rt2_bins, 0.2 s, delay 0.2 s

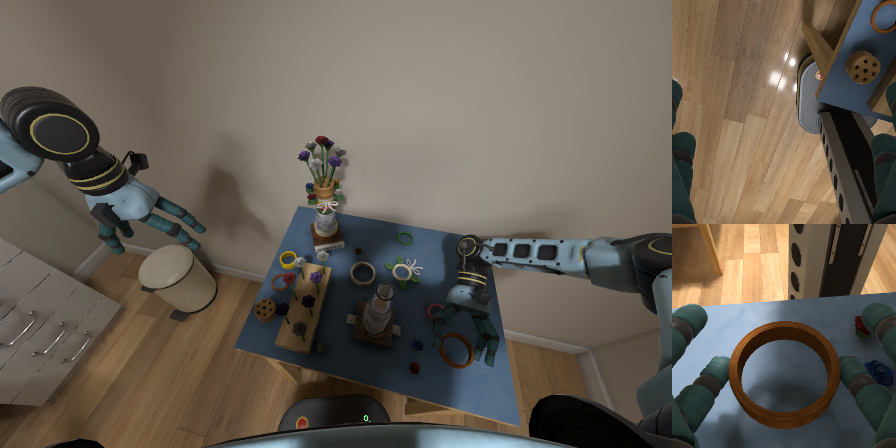R 237 -283 63, -84 35 -41, 39 92 0, 88, tips 19 -51 131, 19 52 131, -19 41 131, -19 -41 132. L 419 299 280, 0 0 -100, 0 -100 0, 112, tips 19 66 131, 19 -66 131, -19 -66 131, -19 66 131. Base. Camera 130 -6 649, 63 -5 -78, -7 -100 0

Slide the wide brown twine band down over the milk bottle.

0 136 144 161 127 129 122 55 128 128 128 128 128 128 128 128 128 128 128 128 128 128 128 128 128 128 0 128 128 128 128 128 128 128 128 128 128 128 128 128 128 128
